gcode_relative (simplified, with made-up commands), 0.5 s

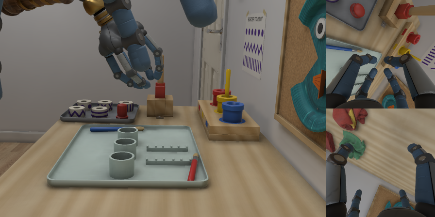R 659 -337 270, 33 -17 -93, 18 98 -11, 195, tips 0 -110 179, 109 0 179, 0 109 179, -109 0 179. L 531 309 147, 50 24 -83, -7 97 24, 36, tips 0 28 179, 27 0 179, 0 -28 179, -27 0 178. Base. Camera 800 -608 296, -23 94 -24, 97 24 2

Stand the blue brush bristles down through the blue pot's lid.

T1 G91 G1 X0.2 Y-0.3 Z-0.2
T2 G91 G1 X-58.6 Y-39.4 Z-9.5 A-16.9 B14.1 C31.5 S35.7
